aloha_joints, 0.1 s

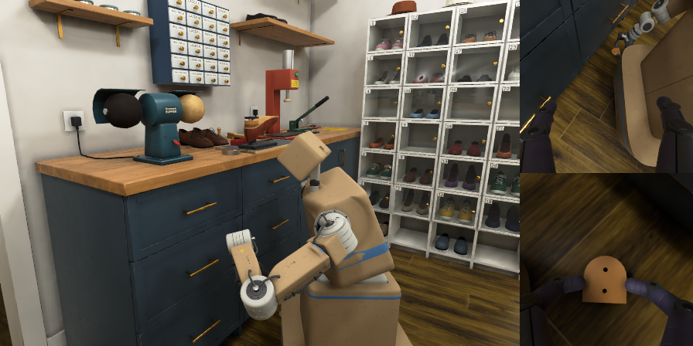R joints -4 1 21 63 -22 -12 74, 223 -335 22, 43 7 -90, 14 -99 -1, 46, tips 0 -33 132, 0 29 131. L joints 83 32 -55 121 -84 0 173, 362 66 450, -13 -58 -80, -99 0 16, 126, tips 0 75 146, 0 -74 147. Torso joints 26. Base. Camera 316 1200 1135, 2 -98 -22, -100 -2 0
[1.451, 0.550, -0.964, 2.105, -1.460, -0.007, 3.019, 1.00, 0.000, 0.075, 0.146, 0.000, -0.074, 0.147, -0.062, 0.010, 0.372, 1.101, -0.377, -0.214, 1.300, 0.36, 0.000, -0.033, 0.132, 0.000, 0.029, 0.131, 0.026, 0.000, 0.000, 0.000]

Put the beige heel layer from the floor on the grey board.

[1.451, 0.550, -0.964, 2.105, -1.459, -0.007, 3.018, 1.00, 0.000, 0.075, 0.146, 0.000, -0.075, 0.147, -0.144, 0.008, 0.397, 1.227, -0.419, -0.252, 1.335, 0.25, 0.000, -0.025, 0.129, 0.000, 0.017, 0.126, 0.026, 0.000, 0.000, 0.000]
